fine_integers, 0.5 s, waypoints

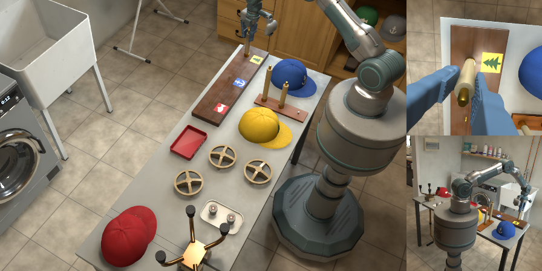R 710 -130 157, 0 0 -100, -100 -1 0, 24. Base. Camera -197 1198 1422, 41 -44 -80, -73 -68 0
71019,-12952,15724,22333,-22050,-18,2371,0,0,0

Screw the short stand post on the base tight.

71772,-11803,15648,5741,-30779,-43,0,-3,2,-1
